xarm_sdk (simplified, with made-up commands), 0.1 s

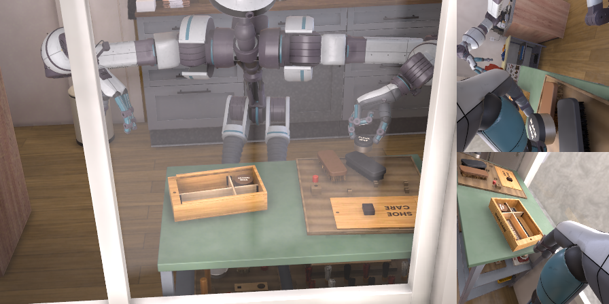R 661 -330 206, 0 0 -100, 58 82 0, 119, tips 21 -14 152, 30 130 154, 6 130 155. L 554 412 124, 61 -19 -77, 25 97 -3, 30, tips 22 -23 153, 22 -93 154, 9 -55 79. Camera 2318 294 1002, -87 -15 -47, -15 99 -4
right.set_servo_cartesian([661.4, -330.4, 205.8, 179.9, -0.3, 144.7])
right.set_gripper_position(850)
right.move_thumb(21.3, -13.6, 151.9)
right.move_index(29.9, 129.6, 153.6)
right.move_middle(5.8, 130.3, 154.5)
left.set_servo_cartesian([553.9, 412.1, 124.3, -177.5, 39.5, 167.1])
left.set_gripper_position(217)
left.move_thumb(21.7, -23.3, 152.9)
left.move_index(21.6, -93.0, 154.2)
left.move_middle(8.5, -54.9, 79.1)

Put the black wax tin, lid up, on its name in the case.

right.set_servo_cartesian([661.5, -329.9, 205.9, 179.9, -0.3, 144.7])
right.move_thumb(21.2, -13.5, 151.9)
right.move_index(30.0, 129.5, 153.6)
right.move_middle(5.7, 130.2, 154.5)
left.set_servo_cartesian([581.2, 369.2, 126.4, -176.1, 38.1, 177.7])
left.set_gripper_position(112)
left.move_thumb(22.7, -41.6, 149.7)
left.move_index(24.0, -75.1, 151.2)
left.move_middle(8.5, -55.0, 79.0)
